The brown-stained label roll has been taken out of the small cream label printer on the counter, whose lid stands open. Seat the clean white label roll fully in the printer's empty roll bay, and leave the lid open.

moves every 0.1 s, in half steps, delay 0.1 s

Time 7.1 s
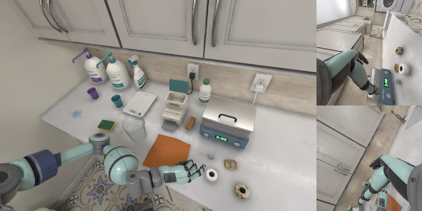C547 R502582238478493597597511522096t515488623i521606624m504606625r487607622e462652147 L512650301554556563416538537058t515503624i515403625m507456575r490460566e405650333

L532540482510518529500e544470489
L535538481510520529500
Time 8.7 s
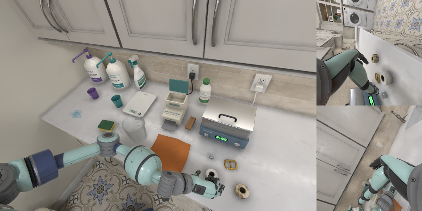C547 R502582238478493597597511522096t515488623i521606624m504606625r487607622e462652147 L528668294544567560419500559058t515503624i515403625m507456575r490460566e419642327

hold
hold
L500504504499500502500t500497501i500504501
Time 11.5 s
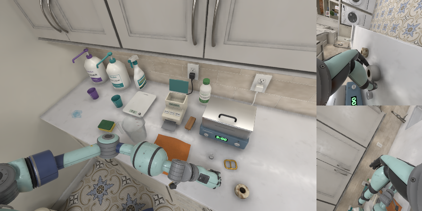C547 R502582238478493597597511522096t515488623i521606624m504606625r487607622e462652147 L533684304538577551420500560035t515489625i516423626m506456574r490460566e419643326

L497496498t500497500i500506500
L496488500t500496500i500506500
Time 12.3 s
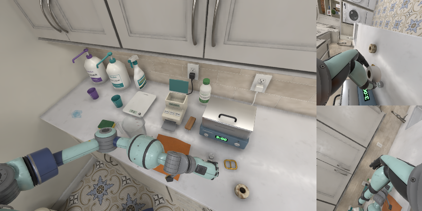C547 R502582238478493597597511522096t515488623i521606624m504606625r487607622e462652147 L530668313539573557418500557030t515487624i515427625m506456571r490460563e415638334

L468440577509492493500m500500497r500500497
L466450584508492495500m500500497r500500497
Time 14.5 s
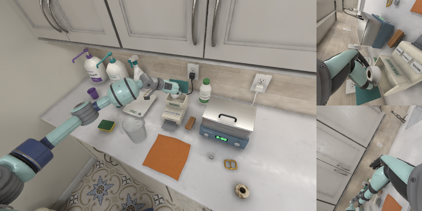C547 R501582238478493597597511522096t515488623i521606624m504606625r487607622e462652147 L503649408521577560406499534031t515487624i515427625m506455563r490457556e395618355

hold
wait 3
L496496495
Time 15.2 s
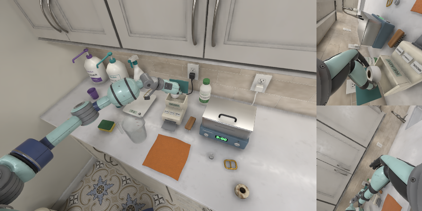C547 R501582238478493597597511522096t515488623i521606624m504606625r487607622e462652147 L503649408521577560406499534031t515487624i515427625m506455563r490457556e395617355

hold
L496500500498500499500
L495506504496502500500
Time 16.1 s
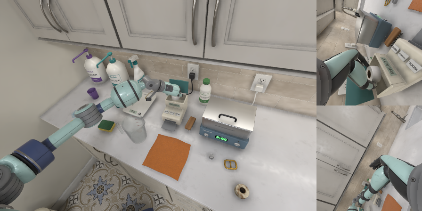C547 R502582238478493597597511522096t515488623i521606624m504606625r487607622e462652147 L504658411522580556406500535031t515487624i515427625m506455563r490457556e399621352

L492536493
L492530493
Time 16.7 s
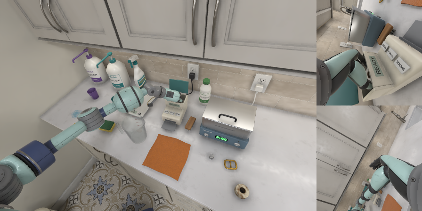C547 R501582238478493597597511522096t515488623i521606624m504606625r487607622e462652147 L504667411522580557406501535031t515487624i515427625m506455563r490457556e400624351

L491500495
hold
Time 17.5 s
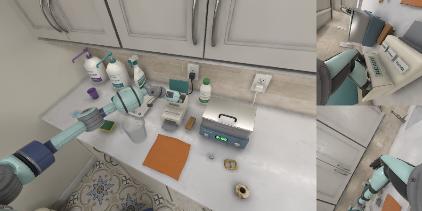C547 R501582238478493597597511522096t515488623i521606624m504606625r487607622e462652147 L504667411522580556406500535033t514488624i515425625m506455563r490457556e400624351

L492478490t500503500i500497500
L489464487500500500500t500504500i500493500m500501503r500501503
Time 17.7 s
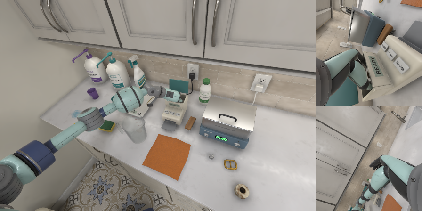C547 R502582238478493597597511522096t515488623i521606624m504606625r487607622e462652147 L504666410522580556406500535034t514489624i515424626m506455563r490457556e399624351

L487454483t501503500m500500506r500501505
L486450477504508498500t501500500m500500506r500501506
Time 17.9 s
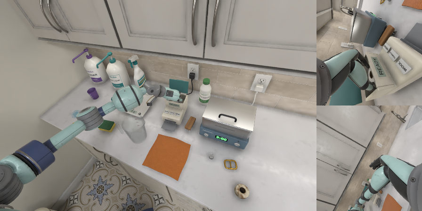C547 R501582238478493597597511522096t515488623i521606624m504606625r487607622e462652147 L503662409521580556406500535039t514492624i515420626m506456565r490458557e397622352

L483448474508516495500t500498500m500500506r500501506e494488506
L479446469510524495500t500497500m500501505r500501505e486488508
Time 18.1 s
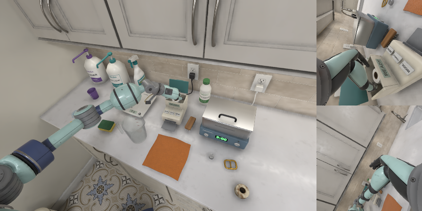C547 R502582238478493597597511522096t515488623i521606624m504606625r487607622e462652147 L502657407525578557408500539040t515492624i515418626m506455569r490459561e392621355

L475444464511528493500t500498500m500501504e480490509
L473450456511528493500e477496507
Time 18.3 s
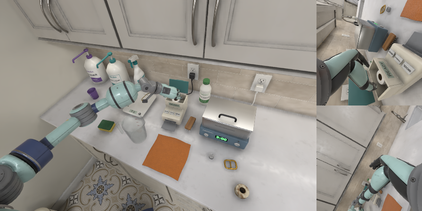C547 R502582238478493597597511522096t515488623i521606624m504606625r487607622e462652147 L501651404532575558412500548038t515490624i515418626m506456572r490460565e386619357

L473456451510526492500r500500501
L475464452506520494500
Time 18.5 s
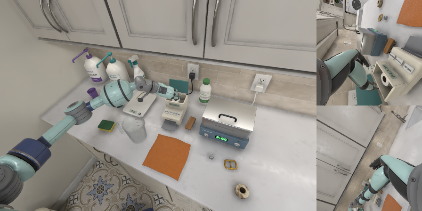C547 R501582238478493597597511522096t515488623i521606624m504606625r487607622e462652147 L499647400538572558416500555037t515489624i515418626m506457574r490460565e383619358

L478474459505514496500
L482484471504508498500
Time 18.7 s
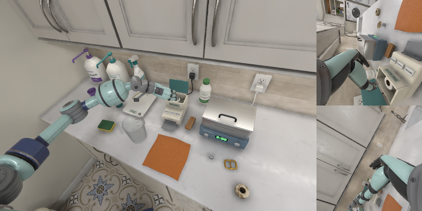C547 R501582238478493597597511522096t515488623i521606624m504606625r487607622e462652147 L497643395544570557421500561037t515489624i515418626m506457574r490460566e378618360

L488492481501504498500
L492496490
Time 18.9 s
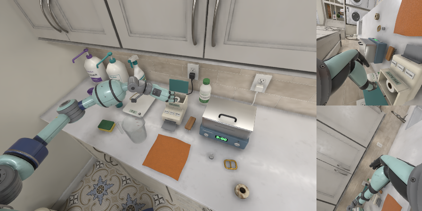C547 R501582238478493597597511522096t515488623i521606624m504606625r487607622e462652147 L495641391547568556423500564037t515489624i515418626m506457574r490460566e374617360

hold
L497498498
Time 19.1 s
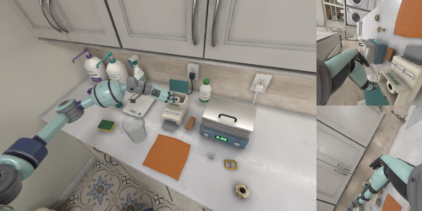C547 R501582238478493597597511522096t515488623i521606624m504606625r487607622e462652147 L495641390547568556424500564037t515489624i515418626m506457574r490460566e374617361

hold
hold
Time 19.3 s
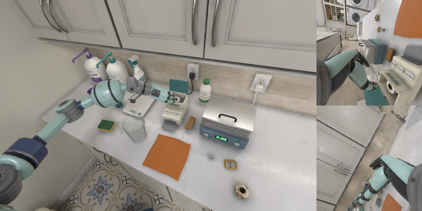C547 R501582238478493597597511522096t515488623i521606624m504606625r487607622e462652147 L495641390547568556424500564037t515489624i515418626m506457574r490460566e374617360

hold
hold
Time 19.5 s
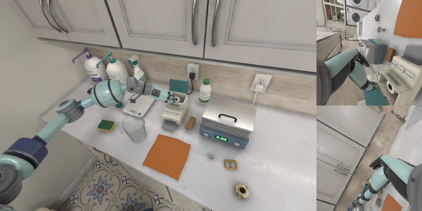C547 R501582238478493597597511522096t515488623i521606624m504606625r487607622e462652147 L495641390547568556424500564037t515489624i515418626m506457574r490460566e374617360

hold
hold
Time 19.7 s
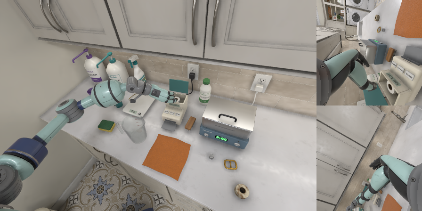C547 R501582238478493597597511522096t515488623i521606624m504606625r487607622e462652147 L495641390547568556424500564037t515489624i515418626m506457574r490460566e374617360

hold
hold
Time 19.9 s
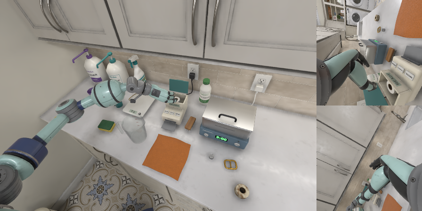C547 R501582238478493597597511522096t515488623i521606624m504606625r487607622e462652147 L495641390547568556424500564037t515489624i515418626m506457574r490460566e374617360

done
